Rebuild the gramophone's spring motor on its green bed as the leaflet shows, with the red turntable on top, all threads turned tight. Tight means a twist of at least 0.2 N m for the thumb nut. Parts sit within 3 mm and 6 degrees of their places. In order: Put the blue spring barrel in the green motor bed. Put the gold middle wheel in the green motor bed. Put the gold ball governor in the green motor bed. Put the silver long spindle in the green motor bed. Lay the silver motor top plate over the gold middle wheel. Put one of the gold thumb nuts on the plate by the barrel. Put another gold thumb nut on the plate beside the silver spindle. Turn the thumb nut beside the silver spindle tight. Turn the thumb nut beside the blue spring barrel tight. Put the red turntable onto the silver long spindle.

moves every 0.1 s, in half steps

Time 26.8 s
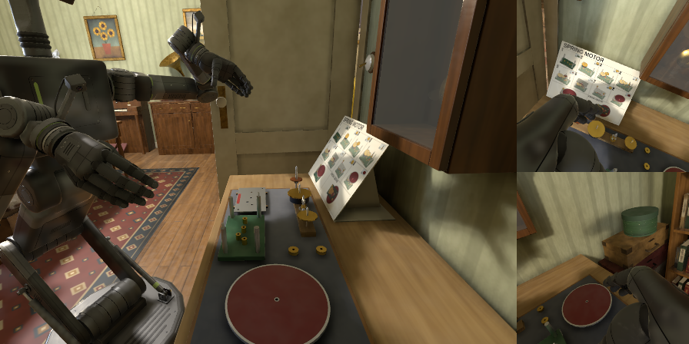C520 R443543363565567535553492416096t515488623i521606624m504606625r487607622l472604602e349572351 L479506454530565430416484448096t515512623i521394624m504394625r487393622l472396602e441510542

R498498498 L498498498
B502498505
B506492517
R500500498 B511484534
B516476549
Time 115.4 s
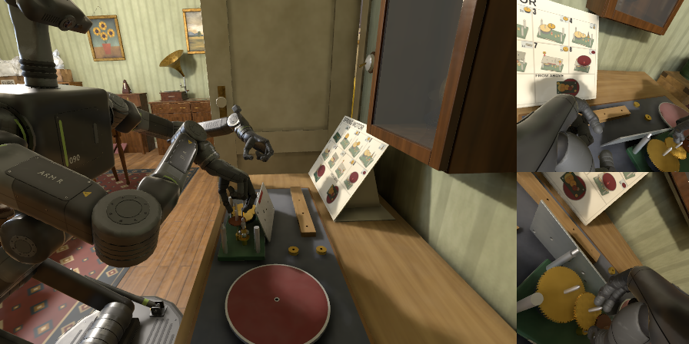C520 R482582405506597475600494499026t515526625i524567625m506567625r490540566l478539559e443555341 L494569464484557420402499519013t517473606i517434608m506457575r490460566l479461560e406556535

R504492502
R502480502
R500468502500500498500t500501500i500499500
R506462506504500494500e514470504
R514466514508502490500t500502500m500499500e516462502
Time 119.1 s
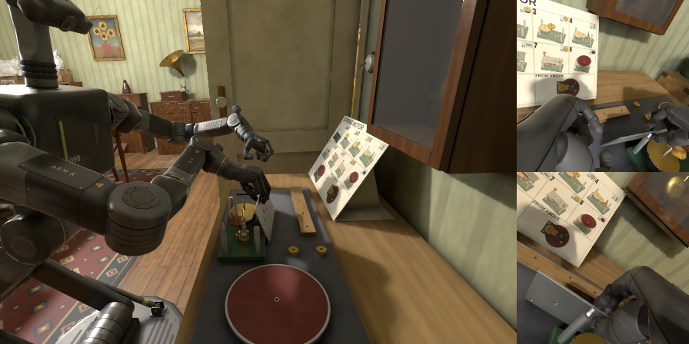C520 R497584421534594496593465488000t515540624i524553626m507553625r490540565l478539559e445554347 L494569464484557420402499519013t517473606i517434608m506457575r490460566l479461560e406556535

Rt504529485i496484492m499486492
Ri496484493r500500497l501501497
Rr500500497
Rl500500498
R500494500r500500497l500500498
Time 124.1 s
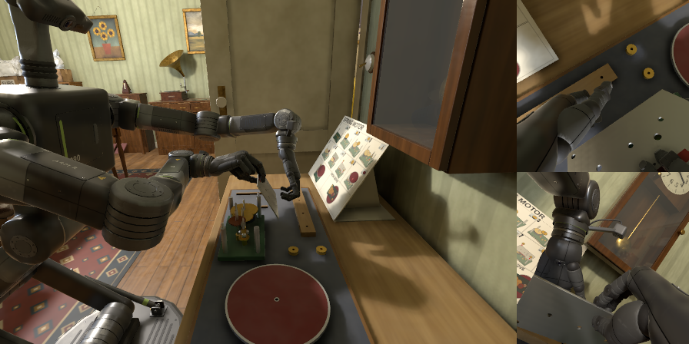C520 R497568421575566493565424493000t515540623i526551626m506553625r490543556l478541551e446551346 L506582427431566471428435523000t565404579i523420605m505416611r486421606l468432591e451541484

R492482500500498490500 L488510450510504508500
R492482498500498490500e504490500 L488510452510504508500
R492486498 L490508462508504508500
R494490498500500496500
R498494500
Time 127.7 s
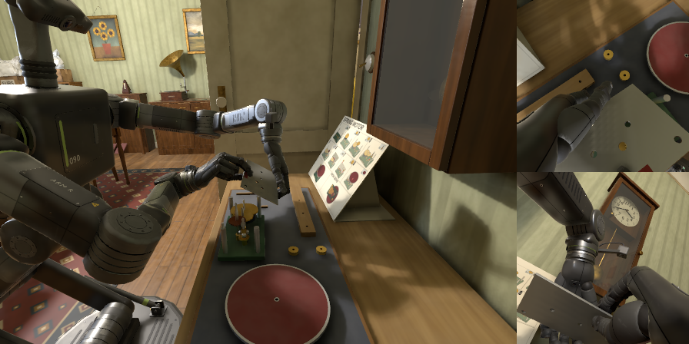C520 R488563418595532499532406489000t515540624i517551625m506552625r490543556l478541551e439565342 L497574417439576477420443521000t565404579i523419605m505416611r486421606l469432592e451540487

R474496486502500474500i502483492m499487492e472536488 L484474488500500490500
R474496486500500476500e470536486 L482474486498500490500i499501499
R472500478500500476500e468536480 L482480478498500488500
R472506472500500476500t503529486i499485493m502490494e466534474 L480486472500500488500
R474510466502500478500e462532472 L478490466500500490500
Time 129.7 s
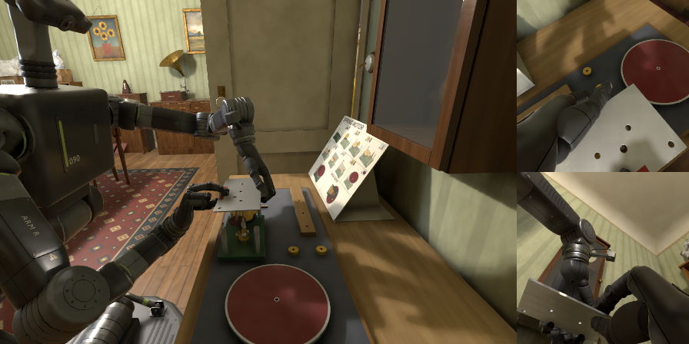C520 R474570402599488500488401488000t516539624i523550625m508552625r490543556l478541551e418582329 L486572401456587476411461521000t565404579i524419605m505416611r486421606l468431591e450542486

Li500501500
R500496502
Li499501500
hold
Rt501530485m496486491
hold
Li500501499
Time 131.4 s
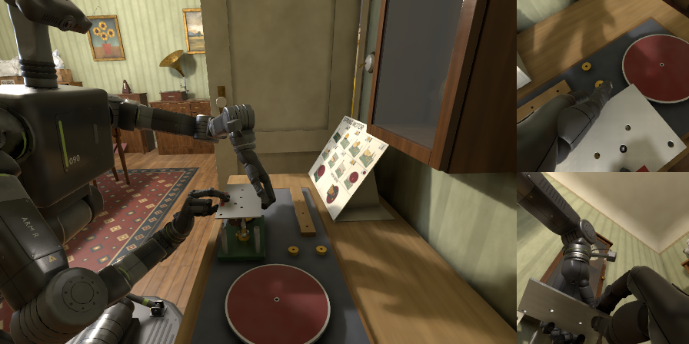C520 R474575402599489502489401488000t515539624i523550625m508552624r490543556l478541551e417583329 L486577401455586475411459520000t565404579i523419605m505416611r486421606l468431591e450544487

Li500502499
hold
R498502502500500502500 L500502504498500500500e500496506
R500506504498498502500 L500506506498498502500
R500508506 L498508508i500501500
R498506504 L498506504
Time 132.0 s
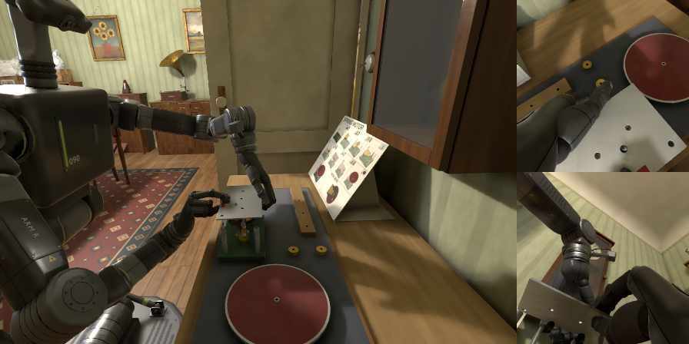C520 R474576403599490503490401489000t515539624i524551625m508552624r490543556l478541551e417584329 L486578402455585474411459519000t565404579i523420605m505416611r486421606l468431591e449544488

R498504504 L498506504
R498504504 L498506504
R498504502 L498504502i500500499
R498506500 L498504498
R498506498 L498506496
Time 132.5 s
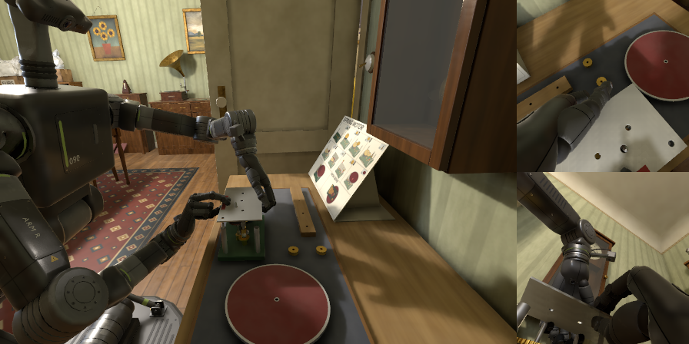C520 R474578403599490503490401489000t515539624i524551625m508552624r490543556l478541551e417584330 L486580402455585474411459519000t565404579i523420605m505416611r486421606l468431591e449545488

R498508498 L496508498
R498504500 L498504500
hold
R498498502 Li500501500
L498496500
hold
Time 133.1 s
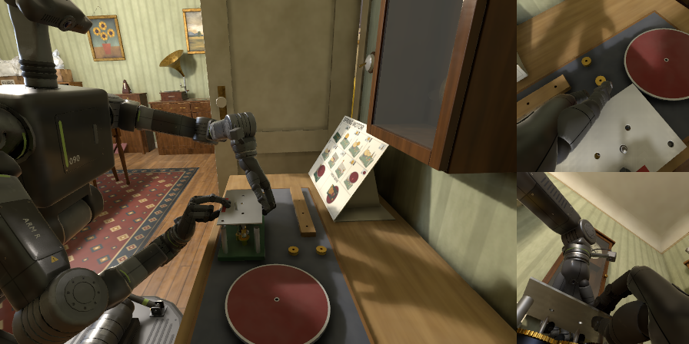C520 R474580403599490503490401489000t515539624i524551625m508552624r490543556l478541551e416585331 L486582402455585474411458519000t565404579i523420605m505416611r486421606l468431591e449546488

R498498500 L498498500
R498500500500502500500 L498500500500502500500
R498504500 L498504500
R498506500 L498506500
R498506500e490508504 L498506500
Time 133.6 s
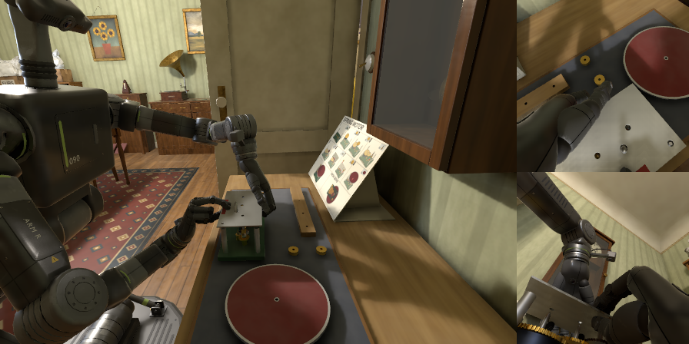C520 R474581403600490502490401489000t516539624i524551625m508552624r490543556l478541551e416585331 L486583402454585475411458520000t565404579i523420605m505416611r486421606l468431591e448546488

hold
hold
hold
R498500500 L498500500
R498504500 L498504500
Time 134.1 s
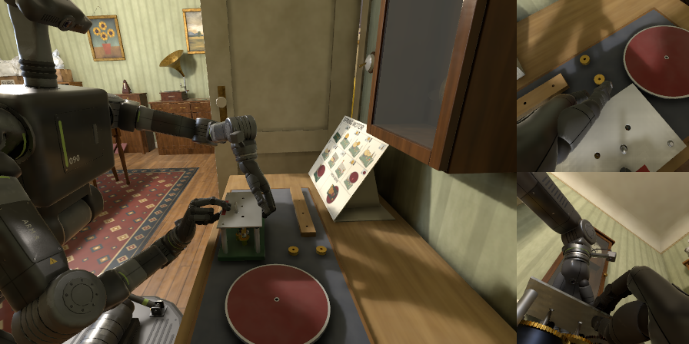C520 R474582403600490502490401489000t516539624i524551625m508552624r490543556l478541551e415586332 L486584402454585475411458520000t565404579i523420605m505416611r486421606l468431591e448547488

R498508500 L498508500
R498506500 L498506500
L498504500
hold
R498498500
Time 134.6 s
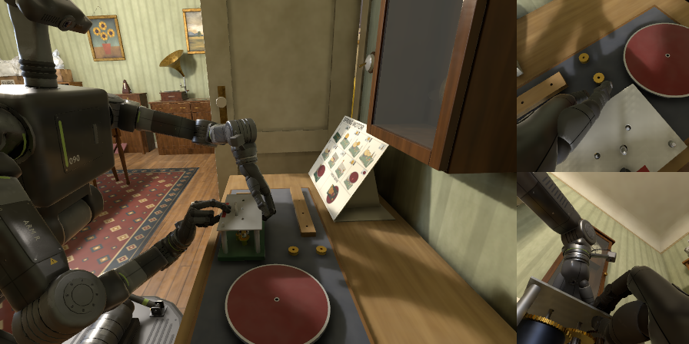C520 R474584403600490502490401489000t515539624i524551625m508552624r490543556l478541551e414587332 L486586402454585475411458520000t565404579i523420605m505416611r486421606l468431591e448548488

hold
Rt502530485i498492497
Rt501516494i499496499m498492496
Rt500499500i500499500m500499500 L500500500
Ri500501500m500501500 L502500500
Rt500499500i500502500m500502500
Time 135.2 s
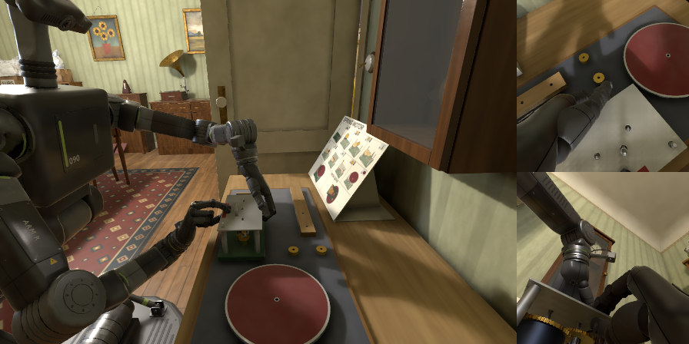C520 R474584403599490502490401489001t516536625i524551625m508553625r490543556l478541551e414587332 L486586402454585475411458520000t565404579i523420605m505416611r486421606l468431591e448548488

Rt500500499i500503500m500503500
Rt500499500i500503500m500503500
Rt500496499i500507500m500506500r500499504l500500502 Li499500500
Rt500496500m499505500l500499503
Ri500505500r500498507l501498506
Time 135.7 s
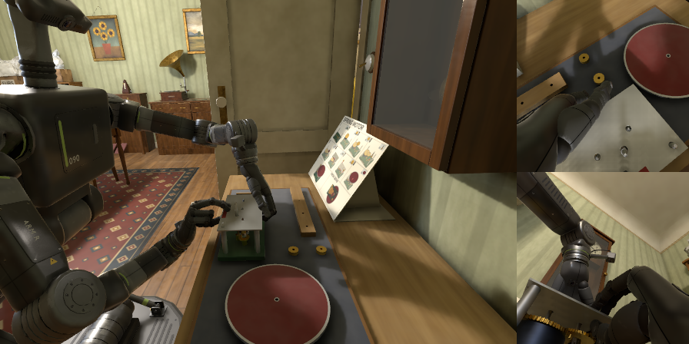C520 R474584403599490502490401489011t515533624i524558625m508559625r490542559l478541553e414587332 L486586402454585475411458520000t565404579i522420605m505416611r486421606l468431591e448548488

Rt499500500 L498498502
Rt500501500r500500503l500500503 L500498504i501500500
Rr500500502l500500502
Rr500500502
Rr500499503l501499502
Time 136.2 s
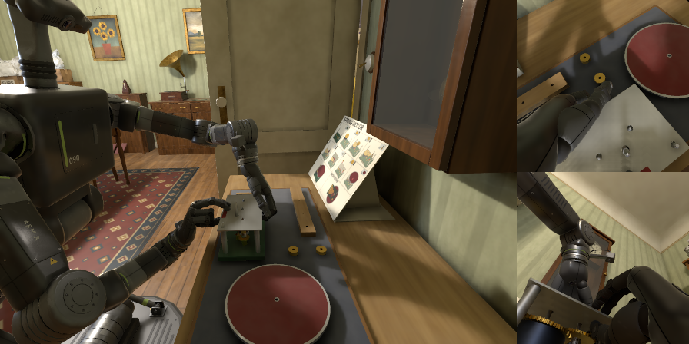C520 R474584403599490502490401489012t515533624i524560625m507560625r490541565l478539558e414587332 L487586402454585475411458520000t565404579i523420605m505416611r486421606l468431591e448548488

Rr500500502l501500501
R496496500r500499501l501500501 Li500499500
R484498502 L510498500
R470498502e480512496 L522500500
R462500500e468520494 L532500500
R462496498500500502500t500498500i500502500m500502500e470516490 L534496500500502498500
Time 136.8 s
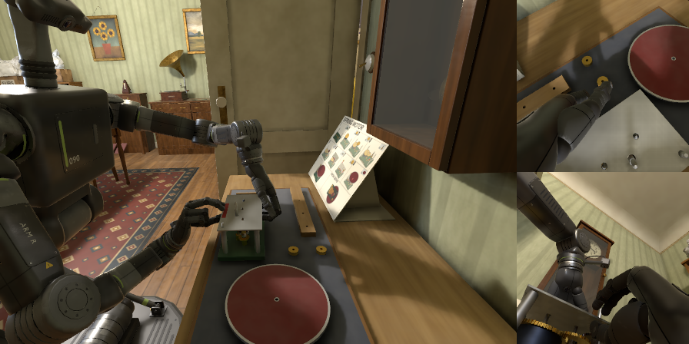C520 R469584403600490502491401489012t515533624i524560625m507560625r490540566l479539559e411589331 L490587402454585475411458520000t565404579i523419605m505416611r486422606l468431591e449548486

R466482498494496508500 L536476498500510492500i500501500
R474464496488490514500t500497500i500504500m500504500 L536454498500518486500
R482448490482482522500t500497500i500504500 L540442502500526482500
R490438488478478528500t500497500m499503500 L540444506502530480500
R496432488474476532500t500495500i500504500m499504500 L542456516502532478500
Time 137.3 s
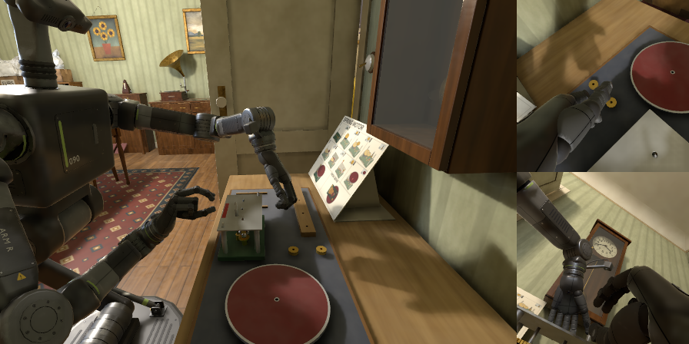C520 R464575402599507512507400500021t515529624i524565625m507565625r490540566l479539559e408584318 L501577403460590482412468535000t565404579i523420605m505416611r486422606l468431591e451541482

R498434488472476534500t500497500e512430420 L540470528500532478500
R504442488472474534500t500495500i500505500m500505500e516420424 L540482538500532478500
R512450488472472536500t500497500i500503500e518410428 L540484540500532478500
R520462488472472538500t500495500i500505500m500505500e516402434 L540486538500532478500
R524470488470472538500t500497500i500503500m500503500e518394442 L540486538500532478500
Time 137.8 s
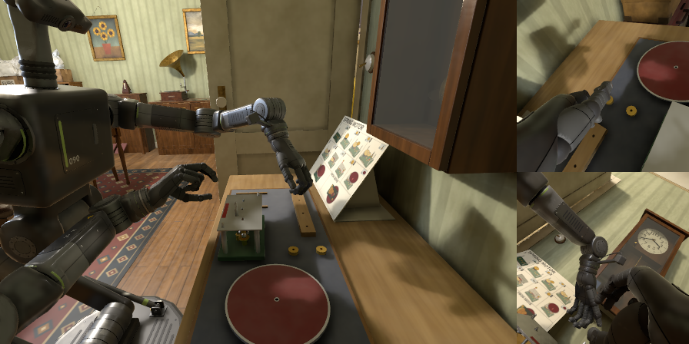C520 R466563399587541527534410529032t515523624i524571625m506571625r490540566l479539559e412563299 L512573411474596492421484559000t565404579i523420605m505416611r486422606l468431591e452538484

R530476488470472538500t500495500i500505500m500504500 L540486538500532478500
R534480488470472538500t500497500i500502500 L538488540502534478500
R542482490470472540500t500496500i500503500m500503500 L540486540502534478500
R548488492470474540500 L540486540500534478500
R554492496472474538500 L538488538500532478500
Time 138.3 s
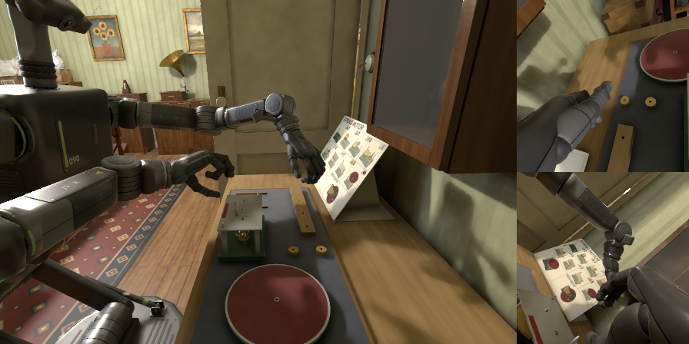C520 R475561397560574530549436560043t515518624i524576625m506576625r490540566l479539559e416535291 L523570421491600497439497579000t565404579i523420605m505416611r486422606l468431591e452536485

R560494498472474536500 L536488536500530480500
R556494500476478532500e538374530 L522490526500520486500
R546494500480482528500e536376544 L508494512
R536498504482484524500e532368558 Le500502498
R536496500484488520500e526368570
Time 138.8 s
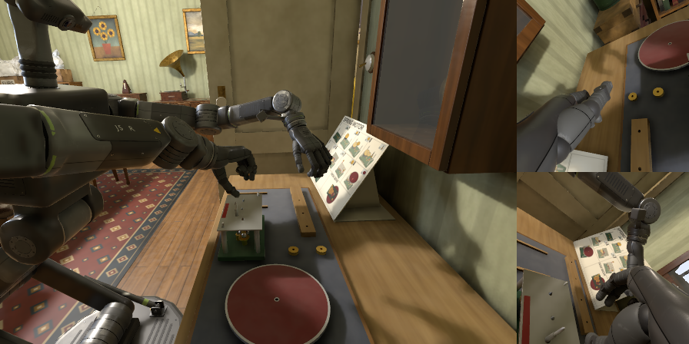C520 R487561396533592522549463579044t515517624i524576625m506576625r490540566l479539559e425505299 L529568426501600498452502587000t565404579i523420605m505416611r486422606l468431591e452535484

R536494494486492516500e520410560
R530494496488494514500e518468536 L498498502
R522498500490492512500e520516514
R520498502490490512500e522530510
R520500502490490514500
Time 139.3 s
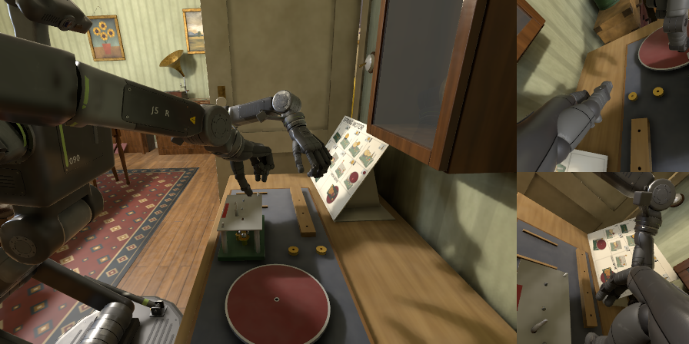C520 R494561395522596515547476585044t515517624i524576625m506576625r490540566l479539559e430496307 L529568426501600498451502587000t565404579i523420605m505416611r486422606l468431591e452535484

R524498504488488516500
R542498502482484522500
R552500502478480528500
R536500502484484522500
hold
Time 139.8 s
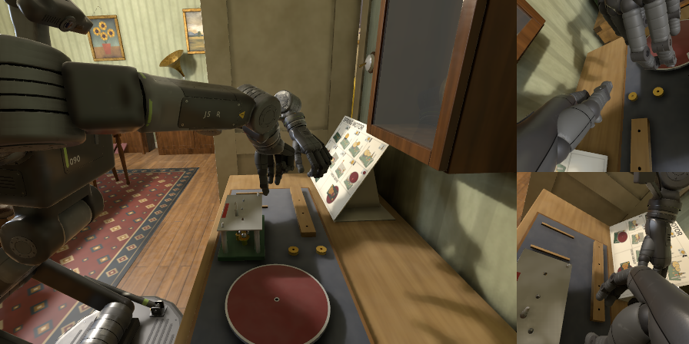C520 R504562395500600502536498593044t515517624i524576625m506576625r490540566l479539559e440504318 L529569426501600498451502587000t565404579i523420605m505416611r486422606l468431591e452535484

hold
hold
R498498500
hold
hold
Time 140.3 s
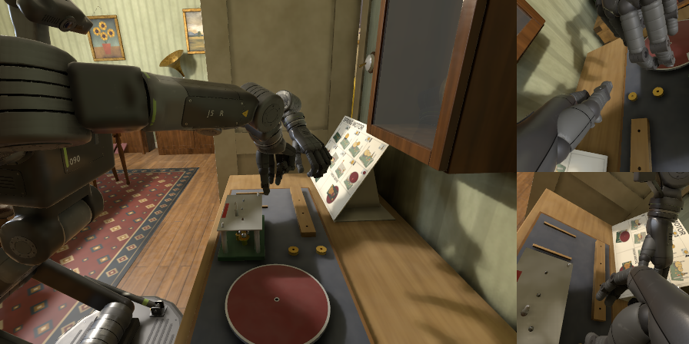C520 R504561395500600502536499593044t515517624i524576625m506576625r490540566l479539559e440504319 L529568426501600498451502587000t565404579i523420605m505416611r486422606l468431591e452535484

R500500502
L498498500
hold
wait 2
Lt503504503i500499503m500500501
Lt511520513i500493512m500498503r500506498l500501500
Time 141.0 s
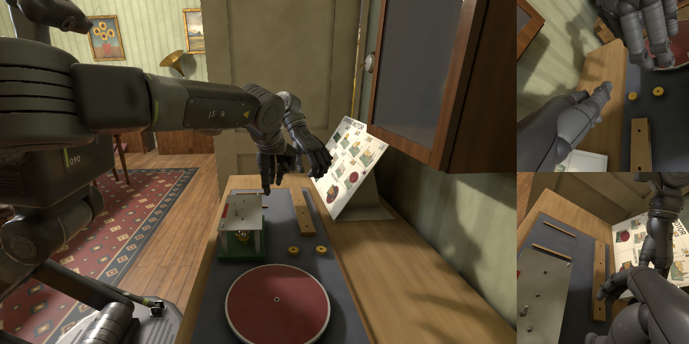C520 R504562395500600502536499593044t515517624i524576625m506576625r490540566l479539559e441504319 L529569426501600498451502587000t565405580i523420606m505416611r486422606l468431591e452535484

Lt507551532i500480517m500492509r501517493l502509497
Lt480578541i501476514m501486511r502531478l506522489
Lt446586531i501482506m501481510r503530468l509527476
Li500494502r502520472l512518473
Lt464532500i500501501l508507484
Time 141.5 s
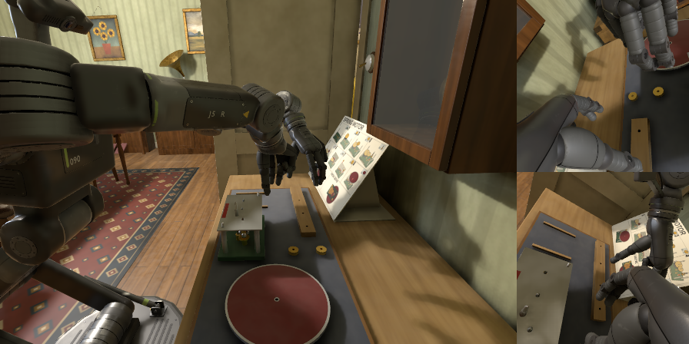C520 R504562395500600502536499593044t515517624i524576625m506576625r490540566l479539559e440504319 L529569426501600498451502587090t531499626i524393623m506395624r489457575l477459569e452535484

Lt486512497r501501494l502502492
Lt493506498i500501500r501501496l501500497
Lr500500498l501500498
Lr500501498l500500498
hold
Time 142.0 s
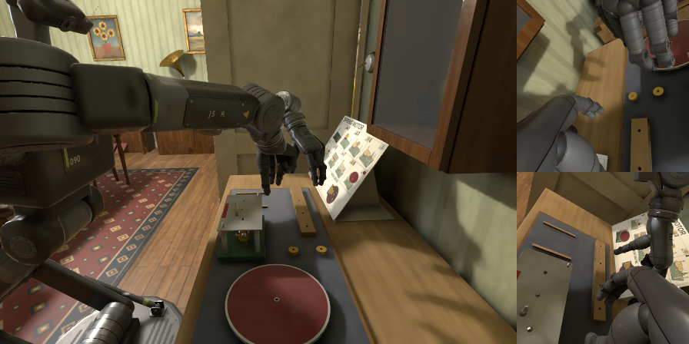C520 R504562395500600502536499593044t515517624i524576625m506576625r490540566l479539559e440504319 L529569426501600498451502587096t515513623i524395624m506394625r490459567l479461560e452535484

B500496500
B500486500
B501472500
B501458501
B501449501
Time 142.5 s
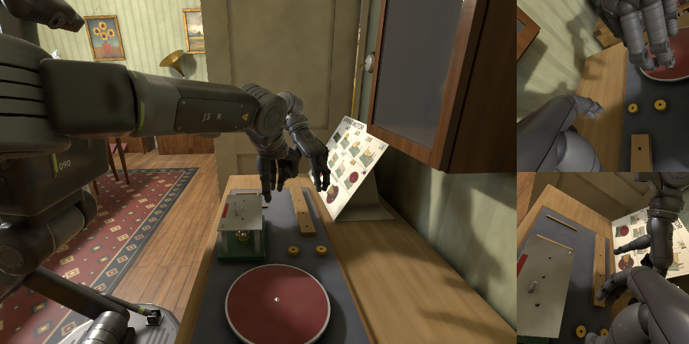C520 R504562382500600501536499593044t515517624i524576625m506576625r490540566l479539559e440504308 L529569413501600497451503587096t515513623i524395624m506394625r490460566l479461559e452535474

B501444500
B501446500
B501452501
B500462501
B500475500
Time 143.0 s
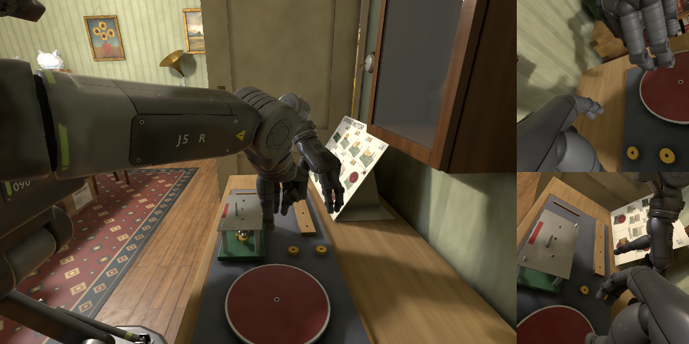C520 R504562357500600502536498593044t515517624i524576625m506576625r490540566l479539559e441504282 L529569387501600498451502587096t515513623i524394624m506394625r490460566l479461559e452535448

L496498508
hold
hold
hold
hold
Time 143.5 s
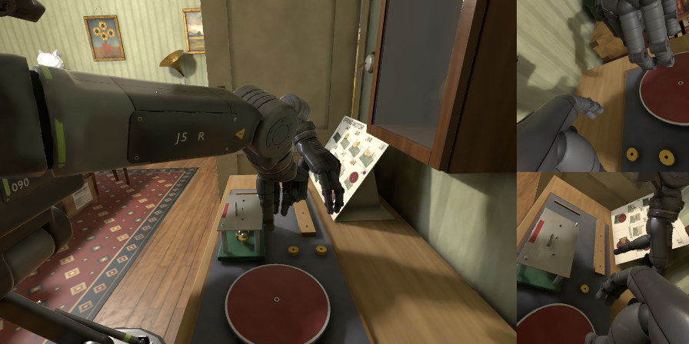C520 R504562357500600501536499593044t515517624i524576625m506576625r490540566l479539559e441504280 L529569388501600498451502587096t515513623i524394624m506394625r490460566l479461559e452535446

hold
hold
hold
L498498502t500499500i500502501m500502500
L500502500t500498501i500503502m500502501
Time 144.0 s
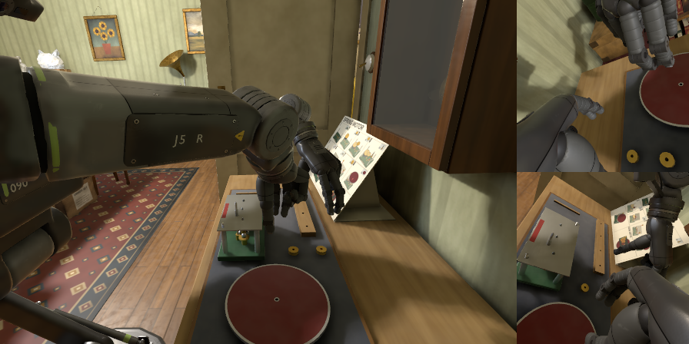C520 R504562356500600502536499593044t515517624i524576625m506576625r490540566l479539559e441504280 L529569387501600498451502587096t515513623i524395624m506394625r490460566l479461559e452535446

L502508500t500493502i500508502m500505501r500500498l500500499
L504512500t500495501i500504500m500505500r500500499l501500500
L504512500t500495501i500501500m500502500
L504510498t500499500i500494498m500501500r500500501l500500501
L504510498t500495500i500500498m500505500
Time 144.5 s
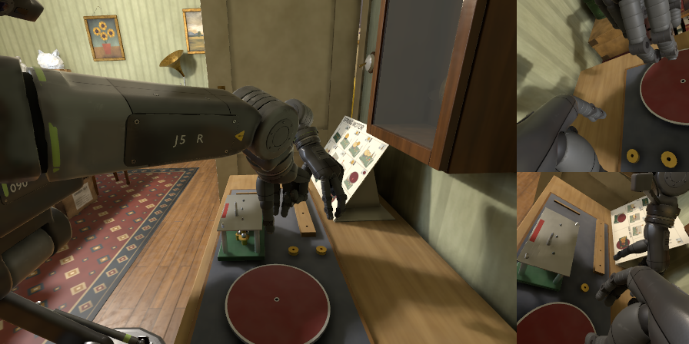C520 R504562356500600502536499593044t515517624i524576625m506576625r490540566l479539559e441504280 L531572387501600498451502587090t515506625i523403627m506399625r490460566l479461559e452536444

L504510498i500502498m500505500
L504510500t500496500i500506499m500505500
L504510500t500496500i500502499m500505500
L504512500t500496500i500504500m500505500
L504514500t500496500i500504500m500505500
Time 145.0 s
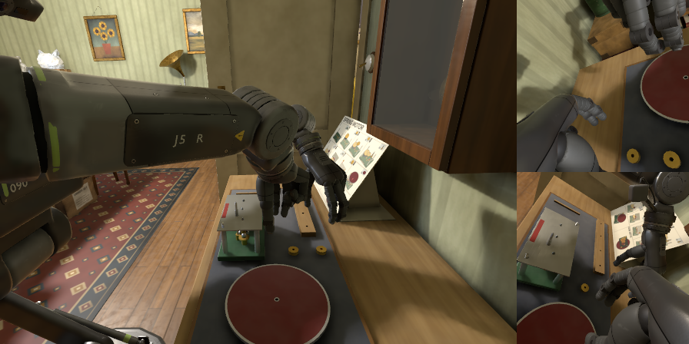C520 R504562356500600502536499593044t515517624i524576625m506576625r490540566l479539559e441504280 L532576387501600498451502587075t515498625i523409625m506408625r490460566l478461560e452537441

L502516500t500496500i500505500m500505500
L502518500t500496500i500505500m500505500
L502520500t500496500i500505500m500505500
L502524500502502500500t500496500i500505500m501505500
L502530500t500496500i500505500m501505500
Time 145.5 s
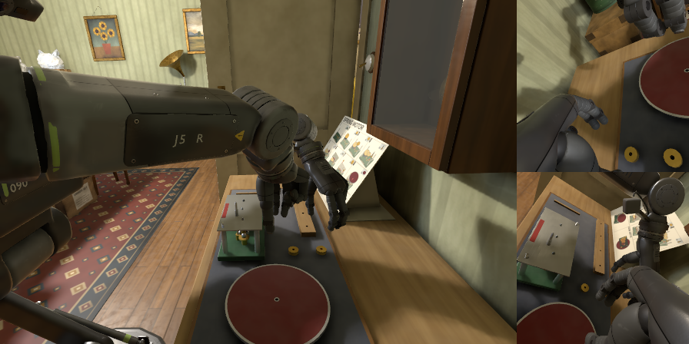C520 R504562356500600502536499593044t515517624i524576625m506576625r490540566l479539559e441504280 L534581386500600498452502588062t515493625i523416625m506415625r490460566l478461560e452538438

L500542500t500496500i500505500m500505500
L498552500t500494500i500505500m500505500
L496558500t500496500i500505500m500505500
L496554502t500496500m500505500
L496534502t500496500m500503500
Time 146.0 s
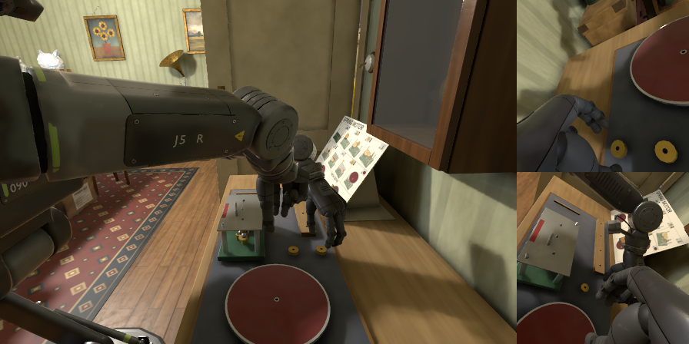C520 R504562356500600502536499593044t515517624i524576625m506576625r490540566l479539559e441504280 L534595386500600499452501588048t515487625i523423625m506423625r490460566l478461560e452543435

Lt500496500
Li500502500m500502500r500500499l501500499
Li501500500m500501500r500500499l501500500
Lm500499500r499500500
Li500499500m500499500r500500501
hold
L496496500
L496494500
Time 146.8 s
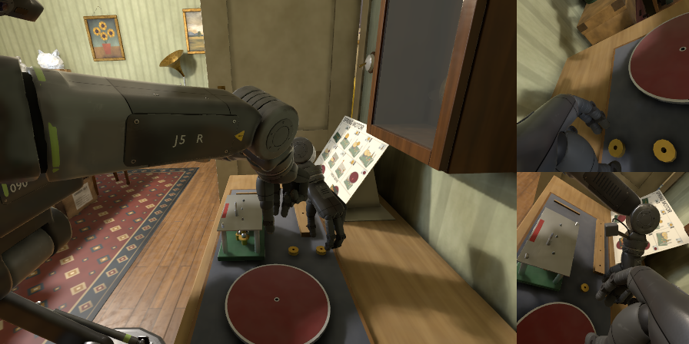C520 R504562356500600502536498593044t515517624i524576625m506576625r490540566l479539559e441504280 L534595386501600499452501588044t515483625i523424625m506424625r490460566l479461560e451544435

hold
hold
hold
L496508502t500497500i500501500m500501500r500500499
L496518502t500493499i500503499m500504499r500500498l500500499
L496524500t500496500i500504500m500504500r500500499l499500500
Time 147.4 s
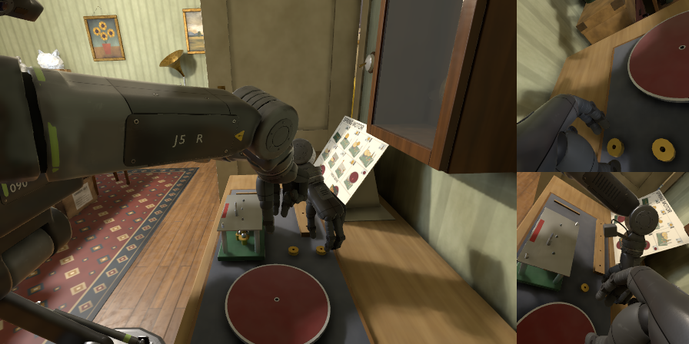C520 R504562356500600502536498593044t515517624i524576625m506576625r490540566l479539559e441504280 L534597387501600499452501588041t515481624i523425625m506425625r490460566l479461559e451545434

L496522500t500496500i500502500m500502500l500500499
L496524500t499500500m500501500r500500501l500500501
L496522502
L496512502t500495499i500503500m500503499r500500499l501500500
L496502502t500499500i500502500m500502500r499500500
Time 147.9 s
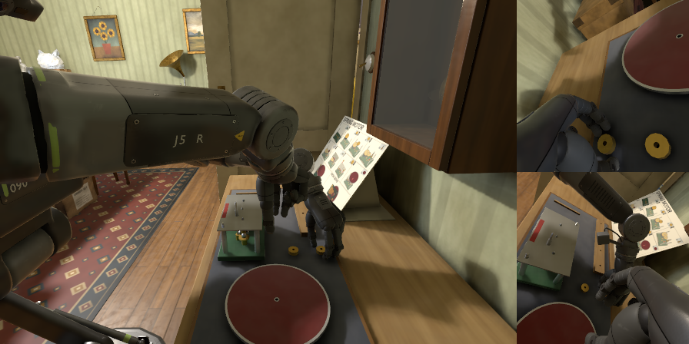C520 R504562356500600502536499593044t515517624i524576625m506576625r490540566l479539559e441504280 L534603386500600499452501588035t515478624i523427625m506428625r490460566l479461560e451547432

Lt500498500i500501500m500501500r499500500
Lt500494499i500503499m500503499r500500499l500500499
Lt501489498i500505499m500505499r500500497l500500497
Lt501487497i500506499m500506499l501500497
Lt501490497i500505499m500505499r500500497
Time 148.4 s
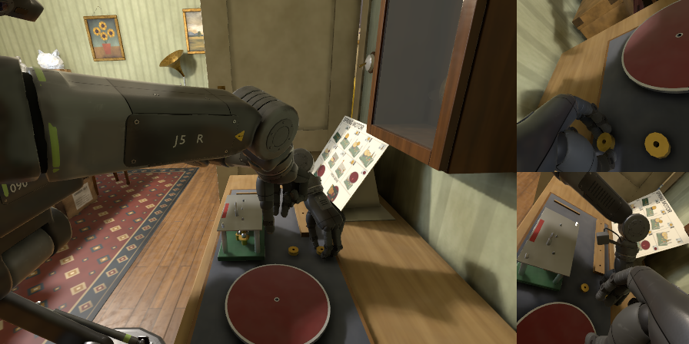C520 R504562356500600502536499593044t515517624i524576625m506576625r490540566l479539559e441504280 L534603387501600499452501588020t516468623i524433624m506433624r490460563l479461557e451547432

Lt500492498i499505499m500505499r500500497l501499498
Lm500506498l500500498
Lr500500497l500500498
Lt500496499i500502500m500504499r500499497l500500498
Ll500499498
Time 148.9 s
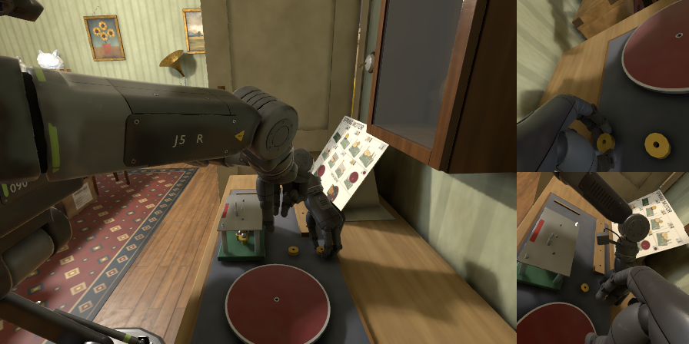C520 R504562356500600502536498593044t515517624i524576625m506576625r490540566l479539559e441504280 L534603386501600499452501588020t516469623i523434624m507434624r490460559l479460554e451547432

Lm500503500r500499498l500499498
Lt500494499i500503500r500499498l500499498
L496494500
L496478500m499505499r500499499l500499499
L498456500
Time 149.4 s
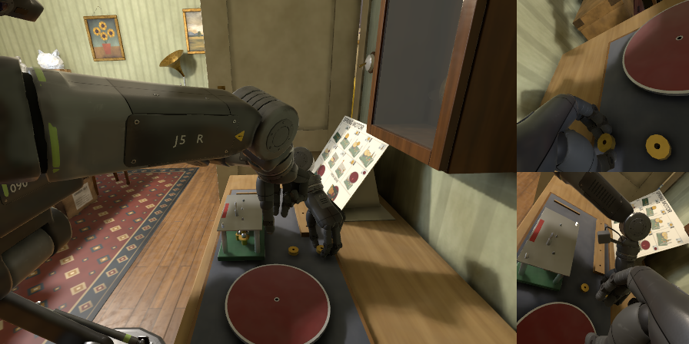C520 R504562356500600502536498593044t515517624i524576625m506576625r490540566l479539559e441504280 L534601386501600499452501588020t515469623i524434625m506434625r490458556l478459551e451546433

L498430502t500493498i499504499m500506498r500498499
L496412502e508466524
L496400502e506456522
L496394502e506452516
L486394510498498500500e504460528
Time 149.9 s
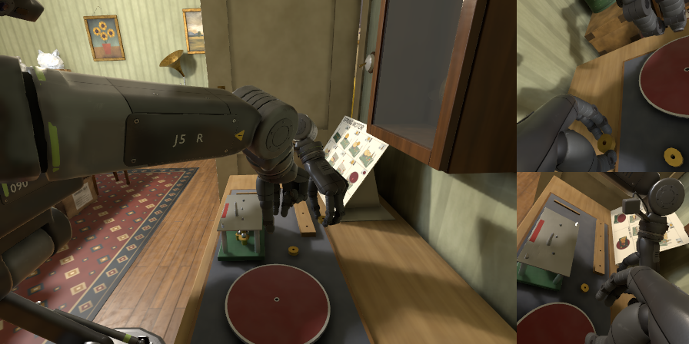C520 R504562356500600502536498593044t515517624i524576625m506576625r490540566l479539559e441504280 L534578387501600499452502588019t515469623i523435625m507434625r490457556l478458551e452538438

R500500504 L474402524498496500500e496472552
R510506530 L452432548500494500500t501491498
R520518558 L434466566500492500500t501490498i500504499m499506498
R530526582 L424492578500490502500t501489497i500505499
R534528590e538522592 L422500580498488502500t501488497m500507498
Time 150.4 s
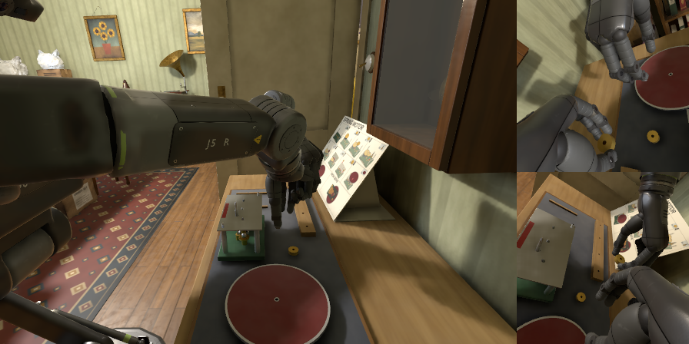C520 R509566368500600501536499593044t515517624i524576625m506576625r490540566l479539559e445507289 L520566401502600499446502584019t516468624i524435625m506434625r490457556l478458551e447538461

R534532592500500498500 L422502578500488502500i499506499
R532538586 L422502576500490500500m500508497
R526552570 L422502574500490500500t500488496
R520566552 L422504574500490502500
R512580528e508554548 L430514568500490502500
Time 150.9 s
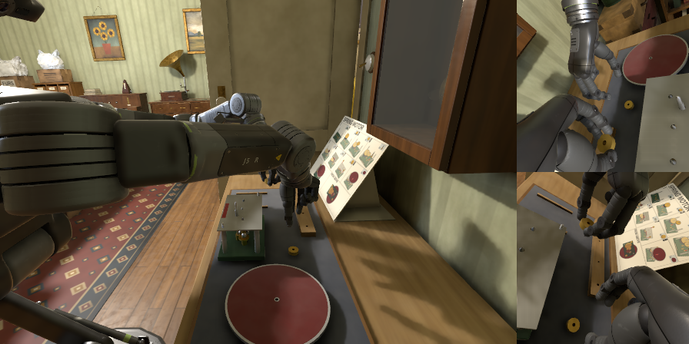C520 R516579386500600501536499593044t515517624i524576625m506576625r490540566l479539559e452517310 L501568420502600499438502578018t516468624i524435625m506434625r490457556l478458551e430542485

R504584510e504550528 L442524556500492502500
R500578500 L464538532
R498568498 L484542512t500490498i499504499m500507498
R498540498 L498530500t500492498i499503499m500506498
L500510500500500500500
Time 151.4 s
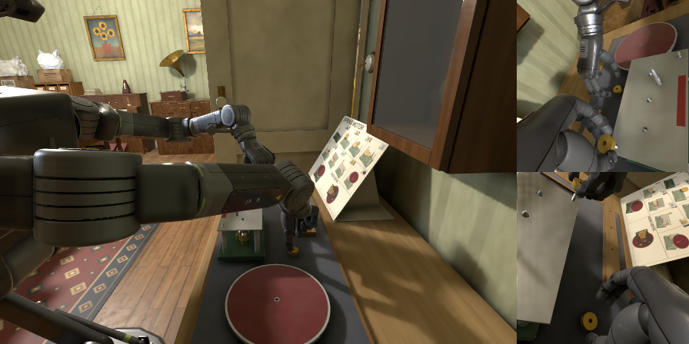C520 R517596387500600501536499593044t515517624i524576625m506576625r490540566l479539559e452528315 L495576426501600499436502577019t516469624i523435625m506435625r490457556l478458551e420545492

L498498498m500505498
hold
R498498498
hold
hold
